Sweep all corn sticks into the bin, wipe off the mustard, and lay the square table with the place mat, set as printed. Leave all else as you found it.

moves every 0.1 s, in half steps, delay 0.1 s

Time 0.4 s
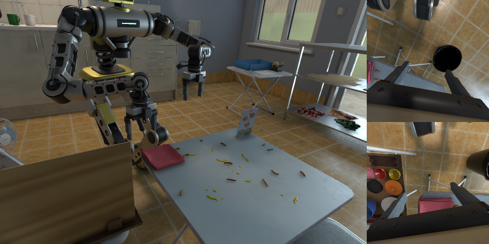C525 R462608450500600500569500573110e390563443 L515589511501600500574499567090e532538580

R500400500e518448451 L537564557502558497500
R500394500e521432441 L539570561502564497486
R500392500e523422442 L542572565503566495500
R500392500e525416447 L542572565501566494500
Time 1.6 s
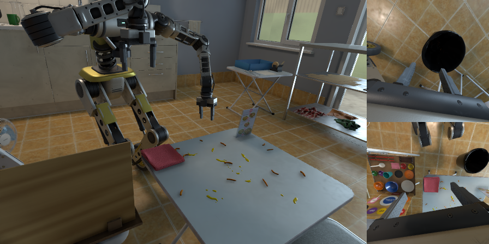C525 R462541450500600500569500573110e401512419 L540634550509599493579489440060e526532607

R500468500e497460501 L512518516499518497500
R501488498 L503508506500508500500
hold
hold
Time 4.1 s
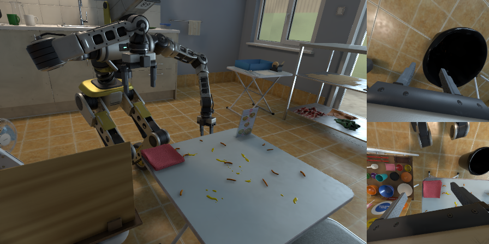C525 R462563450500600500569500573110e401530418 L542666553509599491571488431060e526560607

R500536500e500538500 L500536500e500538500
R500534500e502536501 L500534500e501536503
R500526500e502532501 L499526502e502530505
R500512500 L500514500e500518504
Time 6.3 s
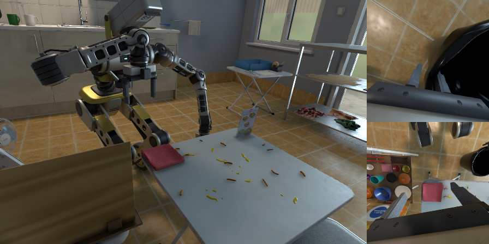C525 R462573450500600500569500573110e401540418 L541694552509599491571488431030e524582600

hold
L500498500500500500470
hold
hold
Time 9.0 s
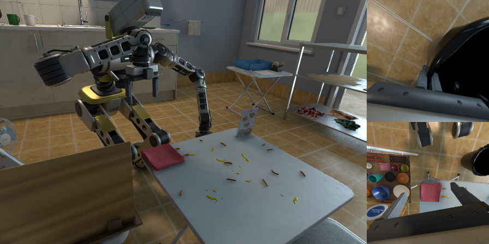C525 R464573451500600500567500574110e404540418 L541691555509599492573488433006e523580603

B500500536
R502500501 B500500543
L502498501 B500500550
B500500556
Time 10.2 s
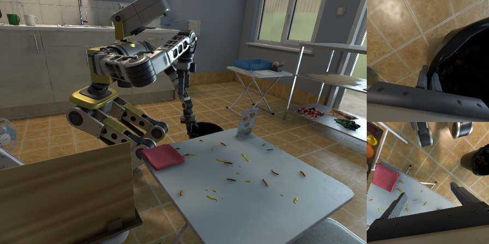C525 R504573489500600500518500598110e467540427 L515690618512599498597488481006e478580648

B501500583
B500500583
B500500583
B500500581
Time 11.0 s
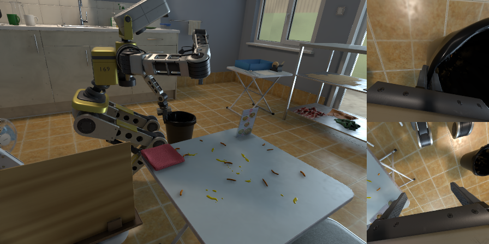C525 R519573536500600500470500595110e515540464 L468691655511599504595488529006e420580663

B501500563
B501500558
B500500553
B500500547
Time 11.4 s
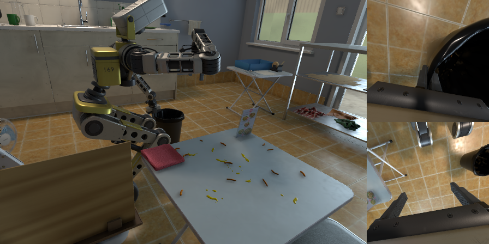C525 R518573555500600500452500588110e528540485 L446691662510599506588488546005e397580661

L502498501 B500500540
B500500532
L503498499502500497500 B500500525
B500500518
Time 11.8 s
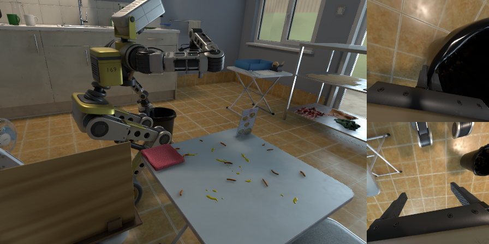C525 R516573565500600500443500582110e535540499 L433691664510599507583488555005e382580658

R501500498 L502498501 B500500511
hold
L503496502 B503500497
B505500494
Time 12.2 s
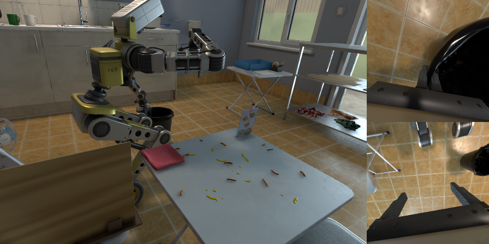C525 R516573568500600500440500580110e536540503 L429691665510599507580488558005e378580656

hold
B502500499
hold
B501500499
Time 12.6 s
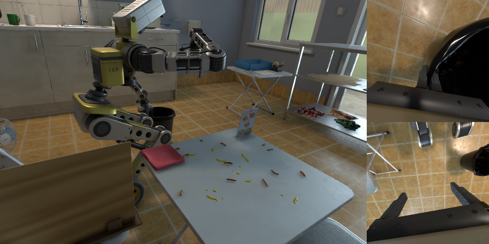C525 R517573568500600500441500581110e537540503 L432690665510599507581488557005e380580658

B502500498
B503500497
B504500496
B504500496
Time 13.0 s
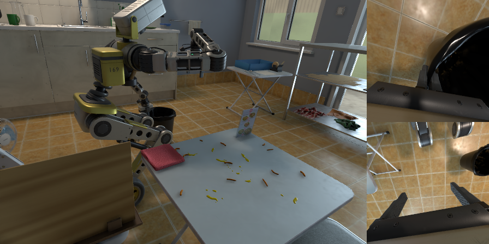C525 R518573568500600500442500581110e537540502 L433690666510599507581488557005e382580658

B504500496
B505500495
B506500494
B507500493
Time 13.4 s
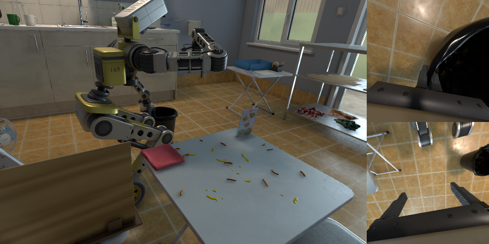C525 R520573568500600500443500582110e538540502 L437690667510599507582488556005e385580660

B507500493
B507500493
B507500493
B508500492
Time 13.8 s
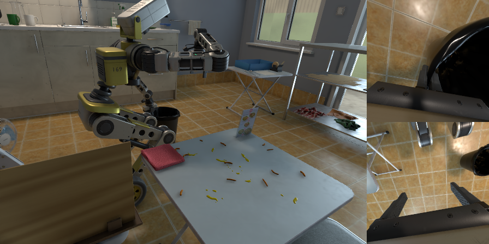C525 R523573568500600500445500583110e540540501 L442690668510599507583488554005e390580662

B509500491
B509500491
B509500491
B510500490
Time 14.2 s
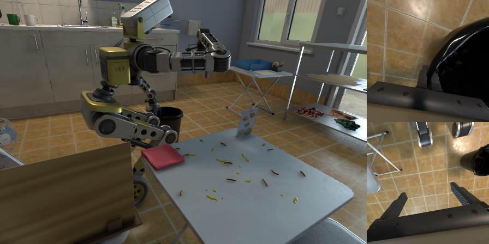C525 R526573567500600500447500585110e542540500 L447690670510599506585488552005e396580665

B510500490
B510500490
B511500489
B511500489
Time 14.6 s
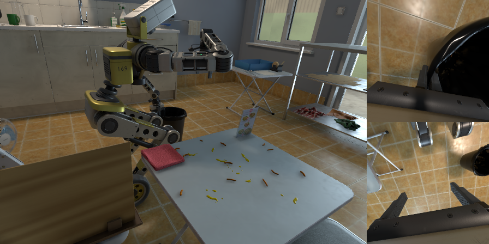C525 R531573566500600500450500586110e544540499 L456690671511599506586488549005e403580668

B511499489
B511499489
B511500489
B511500489
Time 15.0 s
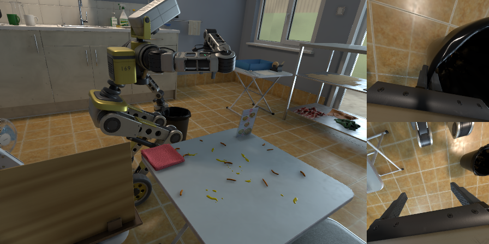C525 R536573565500600500453500588110e546540498 L464690673511599506588488546005e411580672

B511500489
B511500489
B511500489
B511500489
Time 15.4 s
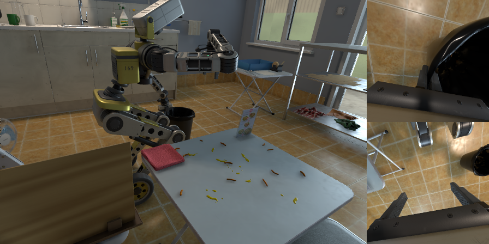C525 R541573564500600500455500590110e549540496 L472690674511599505589488543005e420580675

B510500490
B510500490
B510500490
B510500490
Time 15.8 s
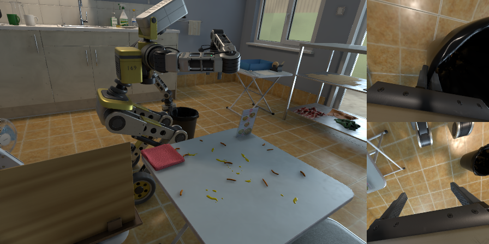C525 R545573563500600500458500591110e551540495 L480690675511599505591488540005e427580677

B510500490
B510500490
B509500491
B508500492
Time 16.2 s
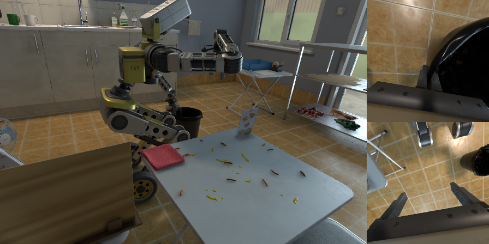C525 R549573562500600500461500592110e553540493 L488690676511599505592488538005e435580679

B508500492
B508500492
B507500493
B507500493
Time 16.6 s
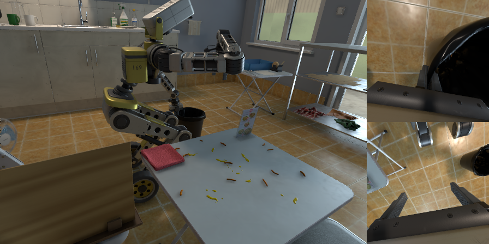C525 R552573561500600500463500593110e555540492 L493690676511599504593488536006e441580681

B506500494
B506500494
B505500495
B505500495
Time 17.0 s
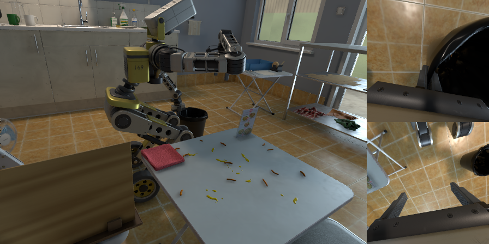C525 R555573560500600500465500594110e556540491 L498690676511599504593488534006e446580682

B504500496
B503500497
B503500497
hold
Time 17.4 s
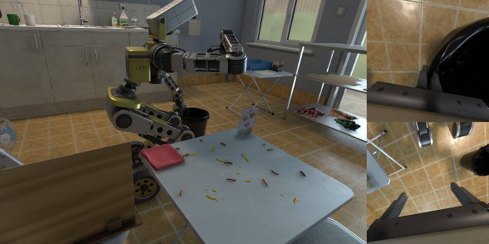C525 R556573559500600500466500594110e557540490 L501690676512599504594488533006e449580683

B502500498
hold
hold
hold
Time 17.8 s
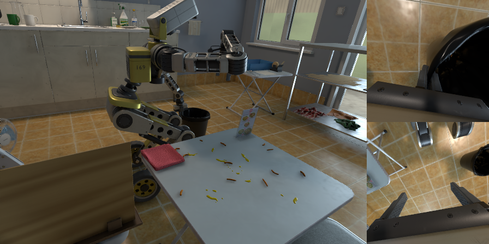C525 R557573559500600500467500594110e557540490 L502690676512599504594488532006e451580683

B501500499
hold
B502500498
B503500497
B504500496
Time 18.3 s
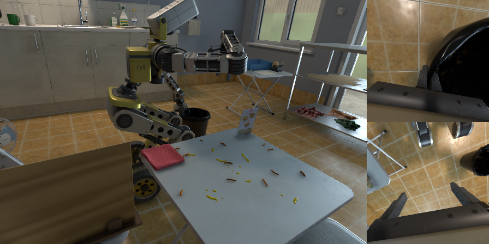C525 R557573559500600500467500594110e557540490 L503690676512599504594488532006e452580683

B505500495
B505500495
B505500495
B506500494
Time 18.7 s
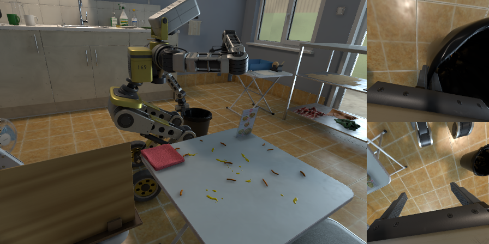C525 R559573558500600500468500595110e558540489 L507690676512599504594488531006e455580684

B507499493
B507499493
B507500493
B508501492
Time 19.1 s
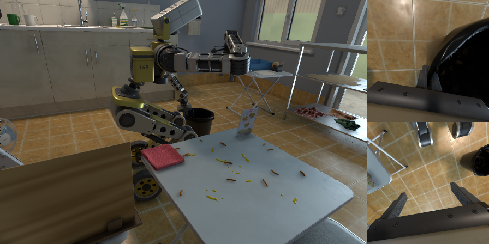C525 R562573556500600500470500595110e560540488 L512690676512599504595488529006e461580685

B508500492
B509500491
B509500491
B510500491
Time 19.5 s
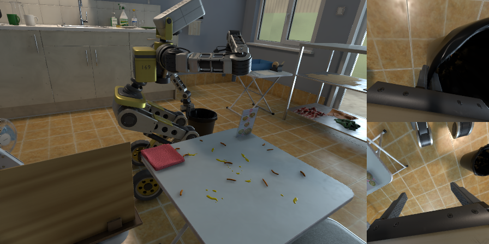C525 R565573555500600500472500596110e561540487 L518690676512599503596488526006e467580686

B510500490
B510500490
B510500490
B510499490
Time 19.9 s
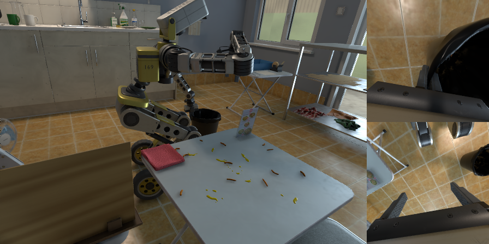C525 R569573553500600500475500597110e563540485 L525690675512599503596488523006e475580687

B511500489
B511500489
B511500489
B511500489
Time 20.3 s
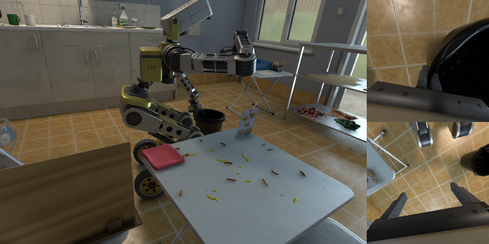C525 R573573551500600500478500598110e565540483 L533690674512599503597488520006e483580688

B511500489
B511500489
B511500489
B511500489
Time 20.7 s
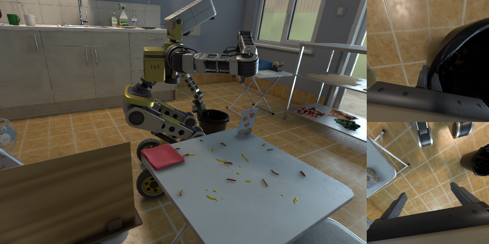C525 R577573549500600500482500598110e567540481 L541690673512599502598488517006e492580688

B511500489
B510499489
B510499490
R498500499 B510500490
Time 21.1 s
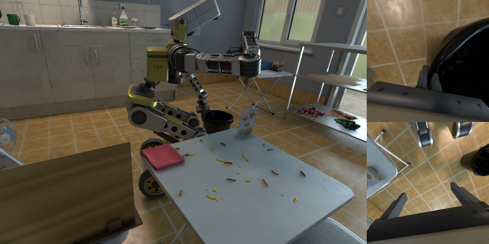C525 R581573547500600500485500599110e568540479 L549690672512599502598488514006e501580689

B510500490
B510500490
B509500491
B509500491
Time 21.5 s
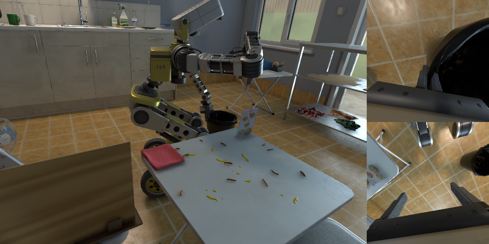C525 R584573544500600500488500599110e570540477 L556690670512599501599488511006e509580688

B508500492
B508500492
B508500493
B507500493
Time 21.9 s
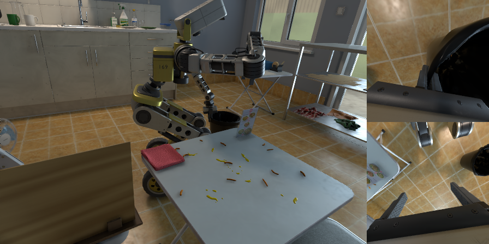C525 R587573542500600500490500600110e571541475 L563690669512599501599488508006e515580688

B506500493
B506500494
B506500495
B505500495
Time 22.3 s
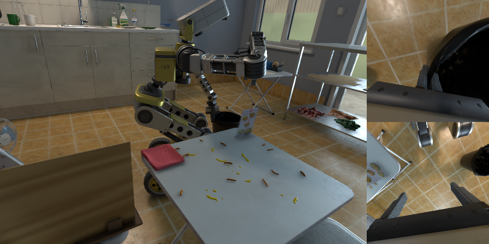C525 R590573540500600500493500600110e572541474 L568690668512599501599488506006e521580688

B504500495
B504500496
B503500497
B503500498
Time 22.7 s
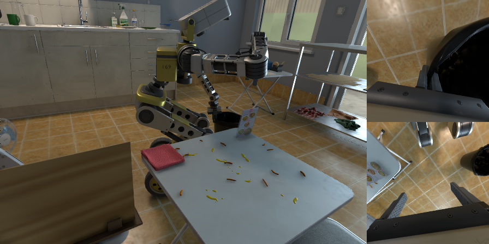C525 R591573539500600500494500600110e573540473 L571690667512599501599488505006e524580688

B502500498
hold
hold
hold
